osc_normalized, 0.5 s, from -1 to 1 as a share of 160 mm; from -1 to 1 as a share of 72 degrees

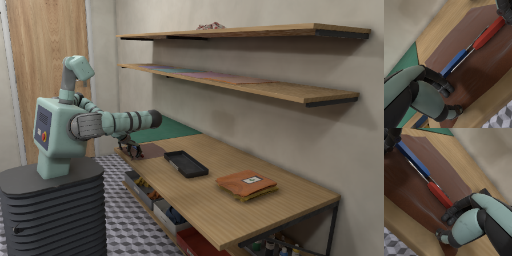R 431 30 812, 1 0 -100, 99 -14 1, 16, tips 14 27 103, 18 55 104, 4 57 104. L 455 192 812, 0 0 -100, -99 14 0, 25, tips 13 -20 104, 18 -58 105, 4 -57 105. Base. Camera -349 -1397 1431, 63 73 -27, 77 -64 3

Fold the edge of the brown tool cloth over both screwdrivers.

[0.040, -0.003, 0.000, 0.000, 0.000, 0.000, 0.95, -0.001, 0.016, -0.005, 0.000, -0.026, -0.002, -0.004, -0.026, -0.005, 0.038, -0.007, 0.001, 0.000, 0.000, 0.000, 0.75, -0.003, -0.028, 0.001, 0.000, 0.043, 0.001, 0.000, 0.045, 0.000, 0.000, 0.000, 0.000]
